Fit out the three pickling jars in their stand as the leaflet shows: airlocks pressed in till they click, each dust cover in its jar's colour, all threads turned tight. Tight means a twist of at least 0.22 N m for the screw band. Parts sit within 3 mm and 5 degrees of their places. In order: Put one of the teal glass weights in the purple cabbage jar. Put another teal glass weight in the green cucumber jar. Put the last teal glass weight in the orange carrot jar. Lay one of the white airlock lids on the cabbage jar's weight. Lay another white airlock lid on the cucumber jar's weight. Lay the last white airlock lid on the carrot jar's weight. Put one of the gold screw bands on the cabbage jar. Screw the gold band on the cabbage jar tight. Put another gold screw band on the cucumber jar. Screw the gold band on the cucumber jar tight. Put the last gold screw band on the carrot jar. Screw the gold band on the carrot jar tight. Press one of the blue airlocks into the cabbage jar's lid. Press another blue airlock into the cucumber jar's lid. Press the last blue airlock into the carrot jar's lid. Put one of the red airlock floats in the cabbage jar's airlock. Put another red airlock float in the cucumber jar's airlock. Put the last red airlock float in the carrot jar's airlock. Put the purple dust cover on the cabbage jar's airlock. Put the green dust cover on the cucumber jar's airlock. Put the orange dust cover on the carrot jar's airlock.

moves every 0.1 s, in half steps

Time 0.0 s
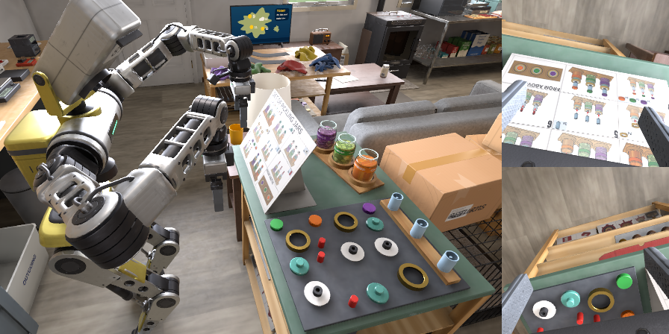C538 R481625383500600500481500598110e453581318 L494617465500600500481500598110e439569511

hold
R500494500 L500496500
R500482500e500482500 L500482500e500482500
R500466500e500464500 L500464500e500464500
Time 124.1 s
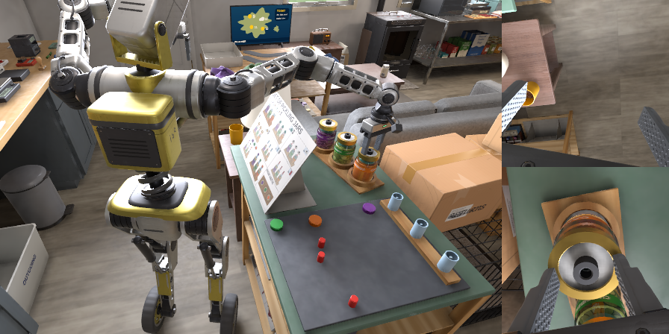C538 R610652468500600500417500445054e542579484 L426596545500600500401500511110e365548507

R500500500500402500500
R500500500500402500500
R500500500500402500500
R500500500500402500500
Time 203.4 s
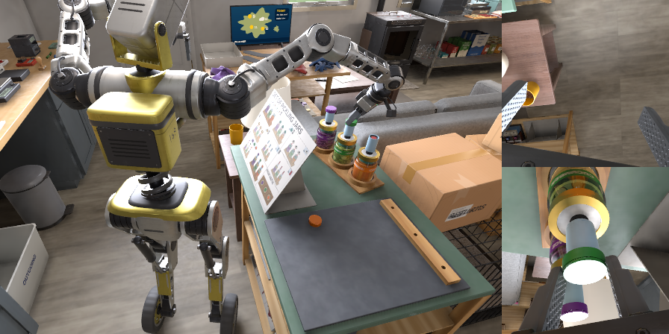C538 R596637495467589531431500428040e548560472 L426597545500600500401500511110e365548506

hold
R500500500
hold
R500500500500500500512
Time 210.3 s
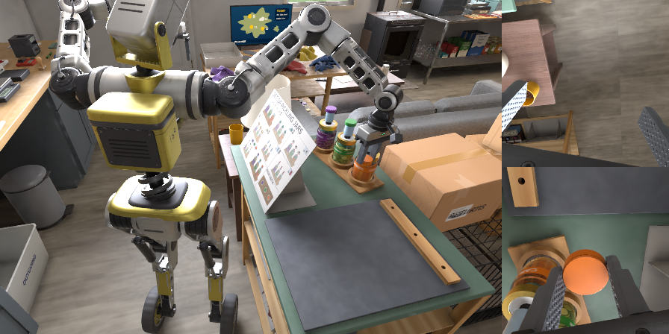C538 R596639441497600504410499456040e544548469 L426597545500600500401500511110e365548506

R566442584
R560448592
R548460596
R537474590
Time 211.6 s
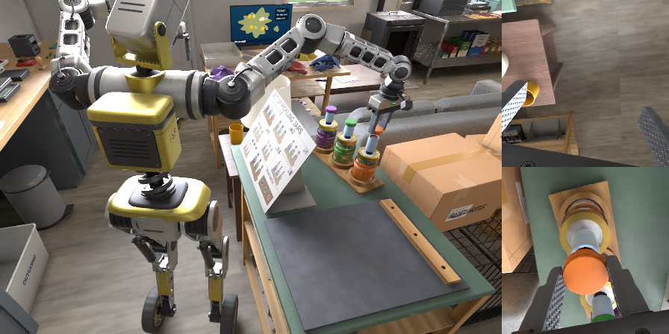C538 R610632468497600504410500457040e543555476 L425597545500600500401500511110e365548506

R500532500
R500528500
R500524500
R500522500
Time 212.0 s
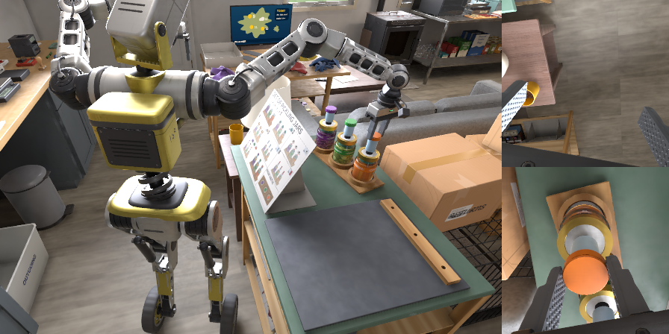C538 R610637468497600504410500457040e544558476 L426597545500600500401500511110e365548506

R500514500
hold
hold
R500500500500500500511
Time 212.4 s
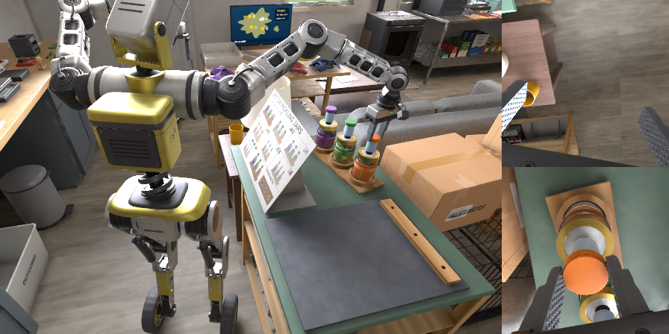C538 R610639468498600504410500457042e545559476 L426597545500600500401500511110e365548506

hold
hold
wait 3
R500482500
R498464498500500500509
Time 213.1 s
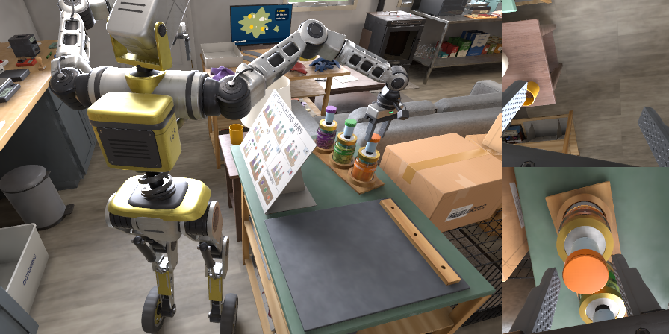C538 R610639468497600504410500457051e544558476 L426597545500600500401500511110e365548506

R485456495e484466499
R469458490500500500540
R443458483500500500540
R421458475500498500519
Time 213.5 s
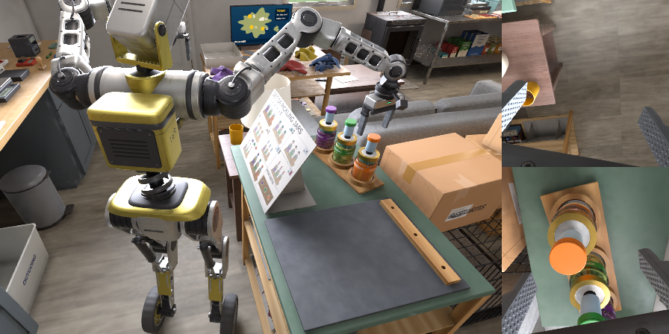C538 R606630467498600505410500457100e538550478 L426596545500600500401500511110e365548506

R417454474
R428454476
R447464482
R465474489
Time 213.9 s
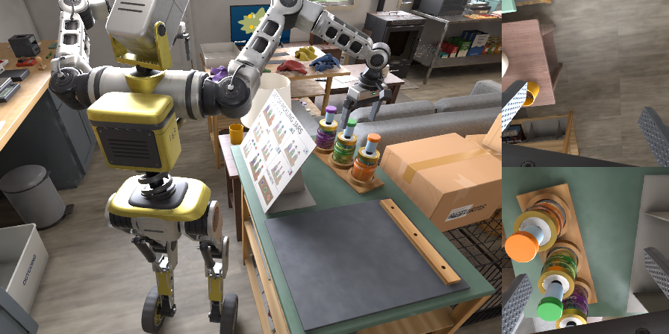C538 R588619461498600505410501456110e525539480 L425597545500600500401500511110e365548506

hold
R496496499
hold
hold
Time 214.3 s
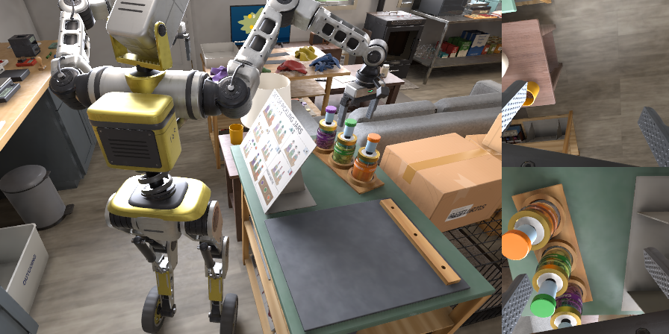C538 R586618461498600505410500456110e523538480 L426597545500600500401500511110e365548506

hold
hold
hold
hold
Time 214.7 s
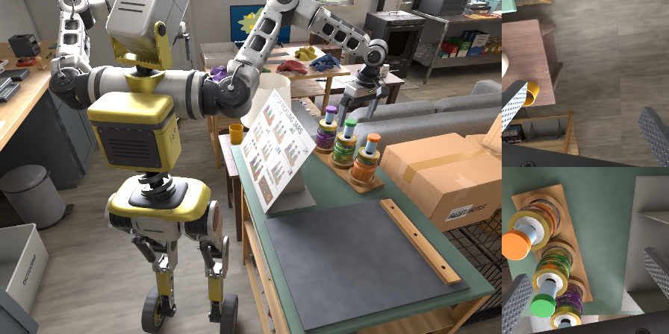C538 R586618461498600504410500456110e523538480 L426597545500600500401500511110e365548506

hold
hold
hold
hold
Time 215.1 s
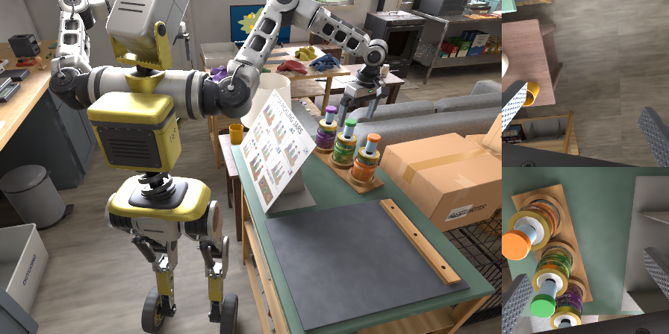C538 R586618461498600504410500456110e523538480 L426597545500600500401500511110e365548506

done
